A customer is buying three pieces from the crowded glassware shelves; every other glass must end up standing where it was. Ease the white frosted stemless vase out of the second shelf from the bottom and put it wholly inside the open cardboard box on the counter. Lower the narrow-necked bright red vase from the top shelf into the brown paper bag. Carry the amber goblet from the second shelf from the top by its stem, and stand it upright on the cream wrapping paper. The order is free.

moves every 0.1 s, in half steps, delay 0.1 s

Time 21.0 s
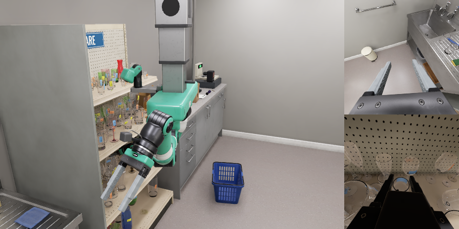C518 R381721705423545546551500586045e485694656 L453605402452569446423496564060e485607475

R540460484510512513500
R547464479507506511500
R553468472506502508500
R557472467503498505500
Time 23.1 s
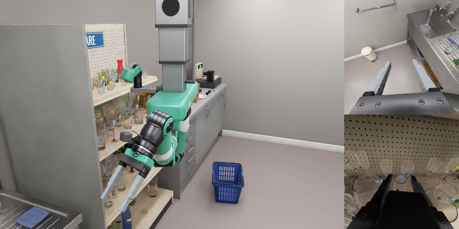C518 R390713700420536548552500586054e498697650 L453605402452569446423496564060e485607475

R462528523497496492500
R474522515497498492500
R482516509
R490510505
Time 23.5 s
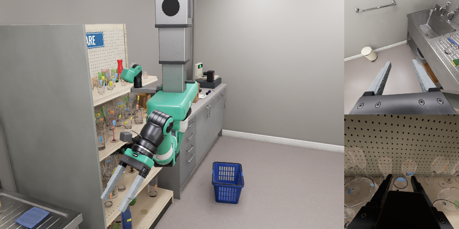C518 R384717703421540546550500587054e490696653 L453605402452569446423496564060e485607475

R496506502498500499500
hold
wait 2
R500502500498500499500
R499508502
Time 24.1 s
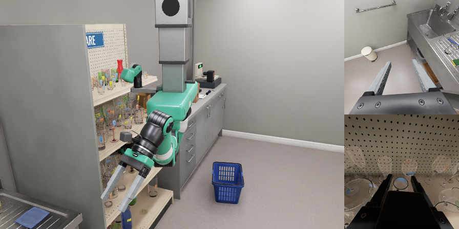C518 R383718704421541546550500586054e489695654 L453605402452569446423496564060e485607475

R496516502497500495500
R495522503497498492500
R492530503493498489500
R490536505492498488500
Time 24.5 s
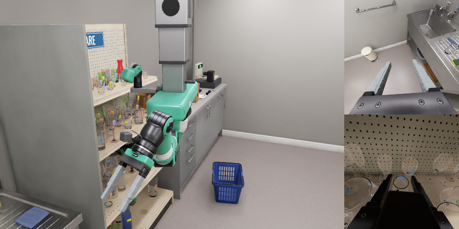C518 R383720704422544545550500587054e488695654 L453605402452569446423496564060e485607475

R490538505492498488500
R492534503493498489500
R495526503495498490500
R496518502
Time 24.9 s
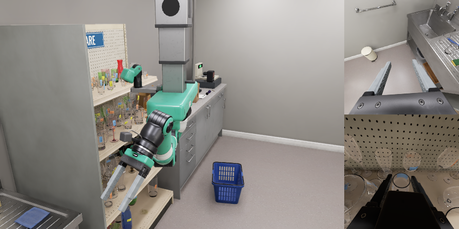C518 R381726705425551542549500587054e485694656 L453605402452569446423496564060e485607475

R499510502498500496500
hold
hold
hold
R500500500500500500460
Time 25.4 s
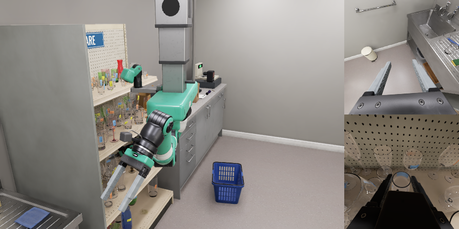C518 R381728705426553541549500587054e483693656 L453605402452569446423496564060e485607475

R500500500500500500460
R500500500500500500460
R500500500500500500460
R500500500500500500490
R500500500500500500490
R500500500500500500490
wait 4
R500496500
R500492500500502503500
R503482500503504505500
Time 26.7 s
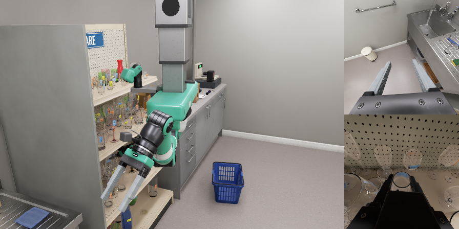C518 R381728705426553541549500587046e483693656 L453605402452569446423496564060e485607475

R503472500505506510500
R507460498508508512500
R514452496510510516500
R522448493511510518500
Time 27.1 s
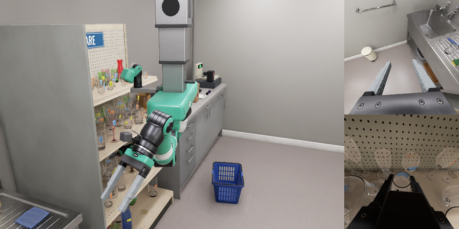C518 R382724705425550544551500586046e485694655 L453605402452569446423496564060e485607475

R532448488510510516500
R542454478508506515500
R550458472508502512500
R557464467507498511500
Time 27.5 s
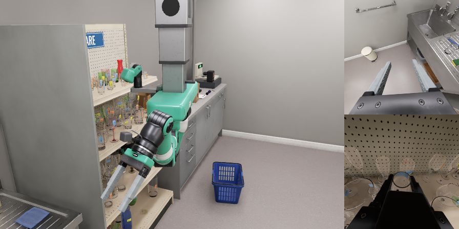C518 R386716703424541551556500583046e491696652 L453605402452569446423496564060e485607475

R559468461506496508500
R561474460505496507500
R560480454503496505500
R560488448503494505500
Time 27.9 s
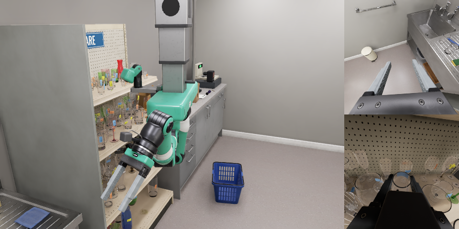C518 R395711697421535551555500584046e502697648 L453605402452569446423496564060e485607475

R561496441502494504500
R559502437503492503500
R560508433502492501500
R563510433502490501500
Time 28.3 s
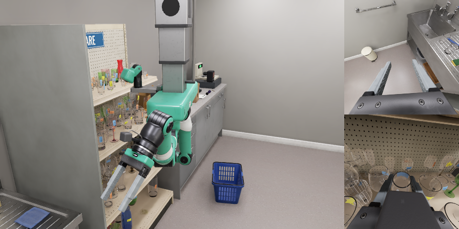C518 R405710688419533549552500585046e514697645 L453605402452569446423496564060e485607475

R568512432500490500500
R577514434498490499500
R584516435497490497500
R592516439498488496500
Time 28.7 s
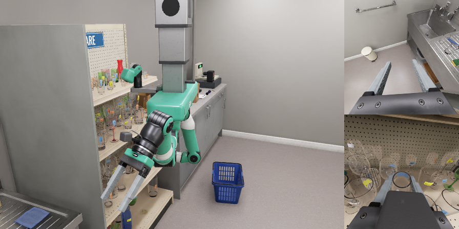C518 R416712678417533545548500588046e528695646 L453605402452569446423496564060e485607475

R595516441498488496500
R588514449498488496500
R575512459498490496500
R556508471498492496500
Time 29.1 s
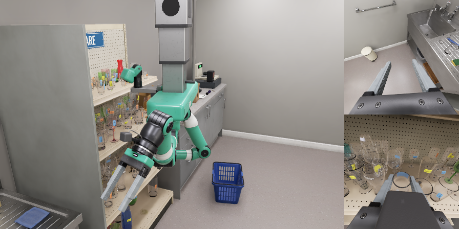C518 R431715668415536539542500591046e543688653 L453605402452569446423496564060e485607475

R538504480
R522502490
hold
hold
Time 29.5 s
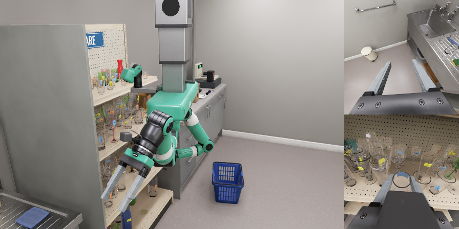C518 R438716664415538536539500592046e547684663 L453605402452569446423496564060e485607475

hold
hold
R500496500 L500498500
R500490500e503490497 L500490500e500490500
R500478500e503478497 L500480500e500480500
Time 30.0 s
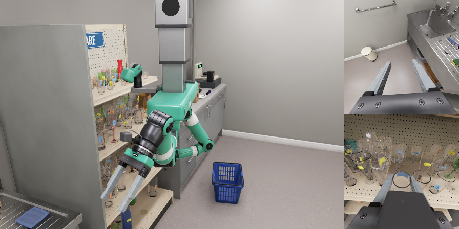C518 R439716664415538536539500592046e547684664 L453605402452569446423496564060e485607475

R500464500e503464497 L500466500e500466500
R500452500e501454498 L500454500e500454500
R500440500e501446498 L500440500e500440503
R500432500e503442500 L500432500e500430503
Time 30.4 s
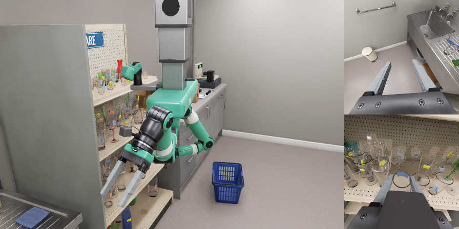C518 R439711664415538536539500592046e547679664 L453601402452569446423496564060e485602475

R500434500e503442500 L500434500e500432503
R500438500e501444498 L500440500e500438500
R500442500e501444498 L500444500e500444500
R500442500e501444498 L500444500e500444500
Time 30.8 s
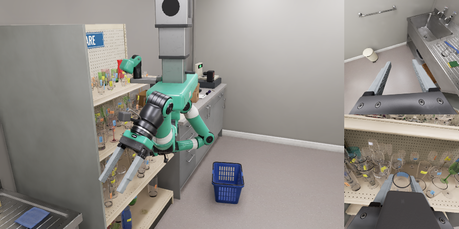C518 R439701664415538536539500592046e548670664 L453590402452569446423496564060e485591475

R500444500e500444500 L500446500e500446500
R500442500e500444500 L500444500e500444500
R500444500e500444500 L500446500e500446500
R498442499e501444498 L500444500e500444500
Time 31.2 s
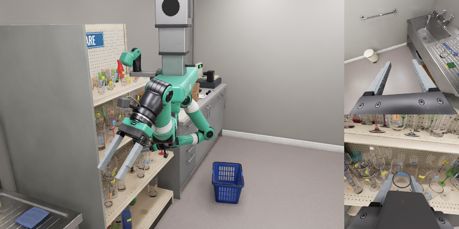C518 R439692664415538536539500592046e548661664 L453582402452569446423496564060e485583475

R498444499e501444498 L500446500e500446500
R500442500e501444498 L500444500e500444500
R500442500e501444498 L500444500e500444500
R500442500e501444498 L500444500e500444500
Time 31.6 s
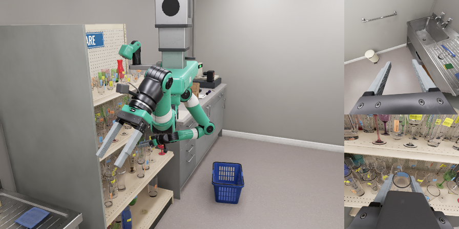C518 R439683664415538536538500592046e547653664 L453573402452569446423496564060e485574475

R500444500e501444498 L500444500e500444500
R500446500e501444498 L500446500e500448500
R500444500e501444498 L500444500e500444500
R500446500e501444498 L500446500e500448500
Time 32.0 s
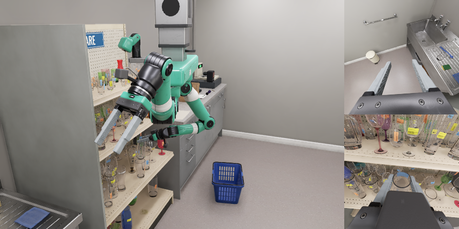C518 R439674664415538536538500592046e547644664 L453564402452569446423496564060e485565475

R500442500e500444500 L500444500e500444500
R500446500e500444500 L500448500e498448499
R500452500e500444500 L500454500e500456497
R500464500e501452498 L500464500e500468497
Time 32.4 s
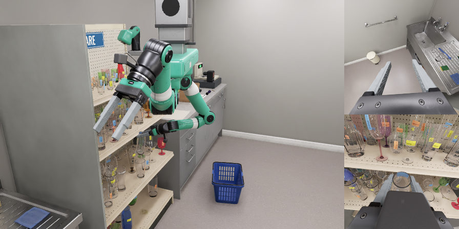C518 R439665664415538536539500592046e547635664 L453555402452569446423496564060e485556475

R500478500e500468497
hold
hold
R500496500
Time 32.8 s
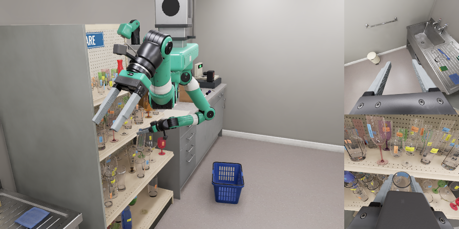C518 R439661664415538536539500592046e547629664 L453551402452569446423496564060e485552474

hold
hold
hold
B500499500
B500495498
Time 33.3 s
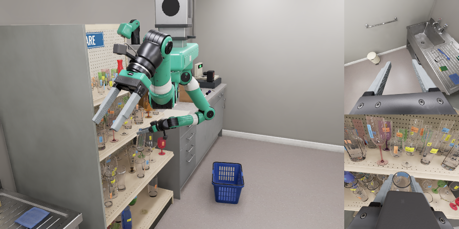C518 R439661664415538536539500592046e547629664 L453551402452569446423496564060e485552475

B499488494
L499500502 B498479490
B497471486
B497463483
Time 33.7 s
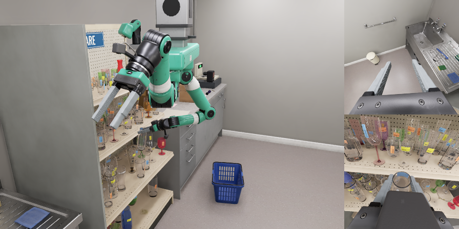C518 R441661668415538537540500592046e549629668 L452550406451569446424496565060e484552479

B496456479
B495450476
B494444474
B494439471
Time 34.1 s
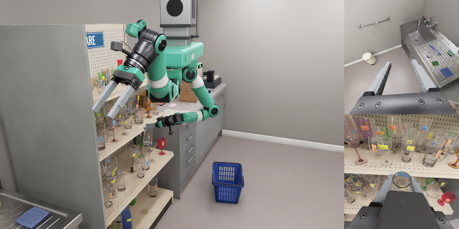C518 R450661688417538542545500589046e558629681 L446550425448569449428496569060e483552496

B493434469
B493430467
B492427466
B492426465
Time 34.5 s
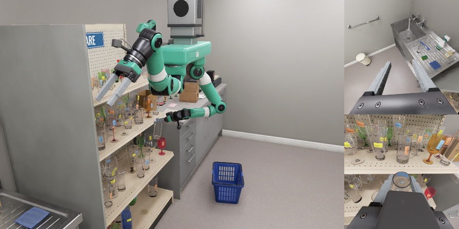C518 R467661716421538549553500585046e574629700 L440550455444569454434496575060e482552523

B492425464
B492424464
B492425464
B492426465
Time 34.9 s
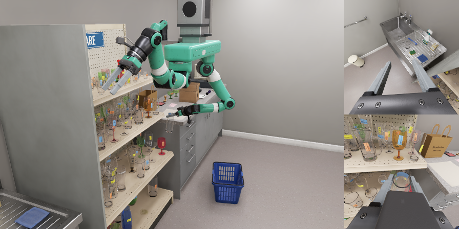C518 R489661748427538556561500579046e594629721 L436550491439569460442496581060e485552554

B492429466
B493432468
B493436470
B494441472
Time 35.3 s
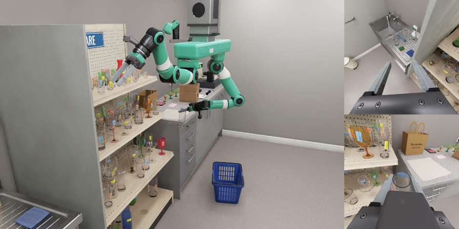C518 R513661776432538563568500573046e615629739 L436551525436569466450496587060e490552583

B495447475
B496453478
B496460481
B497467484
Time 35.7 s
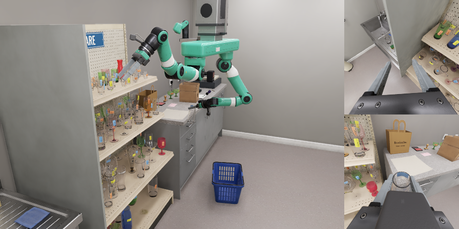C518 R533661796437538568573500568046e632629751 L438550551434569471457496590060e496552604

B498475488
B499483492
B499491496
B501496497
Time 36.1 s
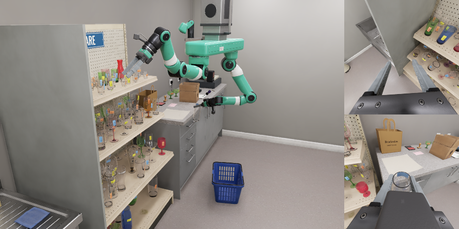C518 R544661805440538570576500565046e641629756 L439551564433569473460496592060e500552615

B506494495
B513487490
B520479485
B525472480
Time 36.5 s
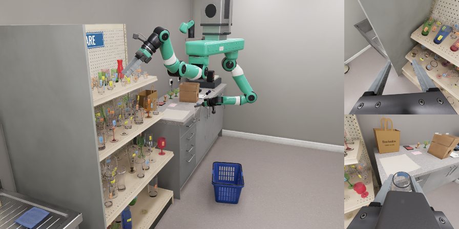C518 R545661808441538571577500564046e642629759 L437550569432569474461496592060e499552620

B531466475
B536461471
B540456467
B543452464
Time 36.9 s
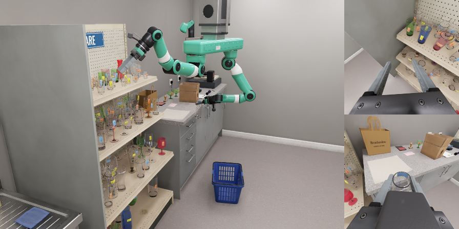C518 R550661827446538575581500559046e643629772 L426550596430569479468496595060e491552642

B546449462
B548447460
B550445459
B550444459
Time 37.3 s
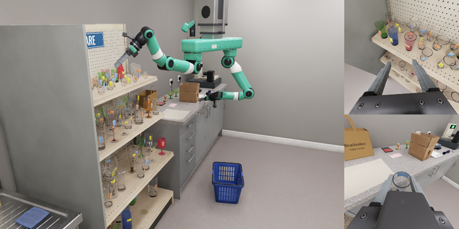C518 R561661856454538580587500550046e647629790 L413550639429569486478496597060e482552678

B550445460
B548447460
B546449462
B543452464
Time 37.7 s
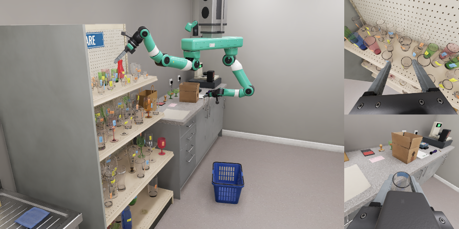C518 R575661886464538585592500539046e654629811 L403550688428569495489496599060e477552718

B540456467
B536461471
B531467475
B525473479
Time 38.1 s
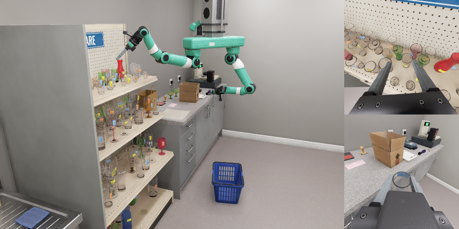C518 R590661909472538588595500530046e661629827 L400550728427569502499496600060e476552752

B519479484
B513486490
B507493495
hold
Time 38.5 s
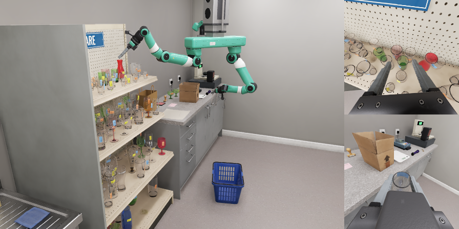C518 R599661920476538590597500526046e665629835 L400551749428569505503496600060e477552768

hold
hold
hold
hold
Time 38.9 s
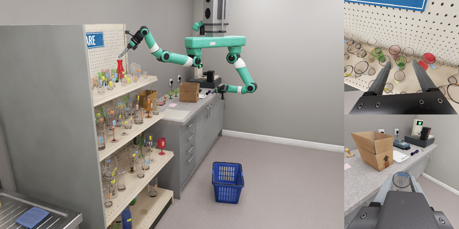C518 R599661921476538590597500525046e665629835 L400550750428569505504496600060e477552769

L502504507500502500504
L503508515499504502500
L504518532499508502500
L508526549497514503500
L511538567497518503500
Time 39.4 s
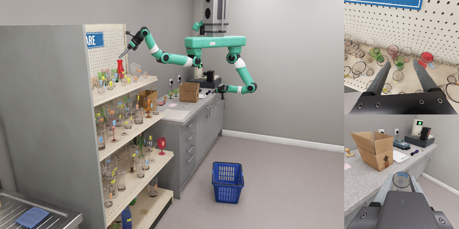C518 R599661921476538590597500525046e665629835 L400552753427568507506497600064e476554769

L511546580498524506500
L504552585497524503500
L497554581497524503500
L484552571497522500500
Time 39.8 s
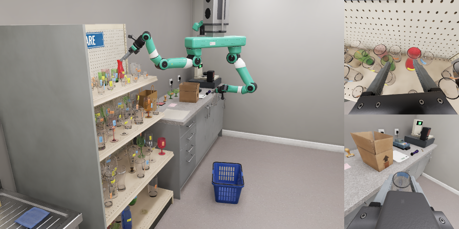C518 R599661921476538590597500525046e665629835 L401559765427567514518499598064e474566772

L473550556498518499500
L462544541498514496500
L456540530
L458530522498506496500
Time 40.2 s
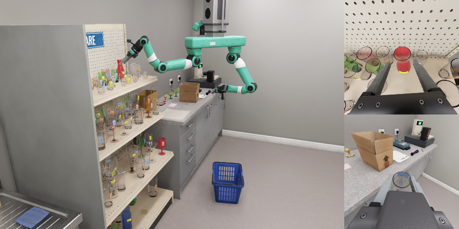C518 R599661921476538590597500525046e665629835 L397567774429567520527500596064e471573776

L464524514
L474516509
L482510506
hold
